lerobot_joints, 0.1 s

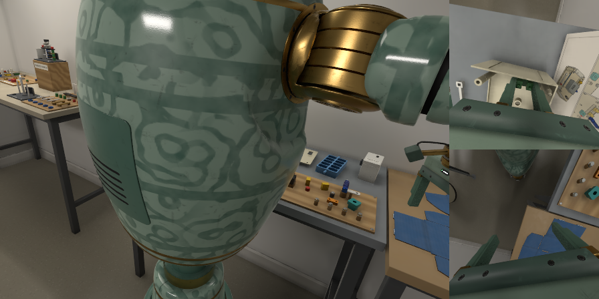R joints 77 84 -89 126 107 -94 -64, 325 -378 1017, -1 0 -100, 70 71 -1, 110. L joints 90 77 -121 69 118 -72 112, 362 631 935, -6 6 -100, 98 20 -5, 31. Torso joints 428. Base. Camera -289 -363 1332, 66 63 -42, 71 -70 7
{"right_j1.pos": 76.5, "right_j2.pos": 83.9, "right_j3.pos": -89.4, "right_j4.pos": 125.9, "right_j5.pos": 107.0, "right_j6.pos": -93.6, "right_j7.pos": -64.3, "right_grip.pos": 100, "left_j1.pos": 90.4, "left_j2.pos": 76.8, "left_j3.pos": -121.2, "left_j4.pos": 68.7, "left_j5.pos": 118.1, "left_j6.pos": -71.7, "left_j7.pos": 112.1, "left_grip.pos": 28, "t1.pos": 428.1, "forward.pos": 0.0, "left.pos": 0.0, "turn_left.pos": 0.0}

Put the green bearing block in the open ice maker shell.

{"right_j1.pos": 76.5, "right_j2.pos": 83.8, "right_j3.pos": -89.4, "right_j4.pos": 125.9, "right_j5.pos": 107.0, "right_j6.pos": -93.7, "right_j7.pos": -64.2, "right_grip.pos": 100, "left_j1.pos": 89.8, "left_j2.pos": 76.4, "left_j3.pos": -121.2, "left_j4.pos": 68.1, "left_j5.pos": 118.3, "left_j6.pos": -71.0, "left_j7.pos": 111.5, "left_grip.pos": 0, "t1.pos": 428.1, "forward.pos": 0.2, "left.pos": 0.1, "turn_left.pos": 0.0}
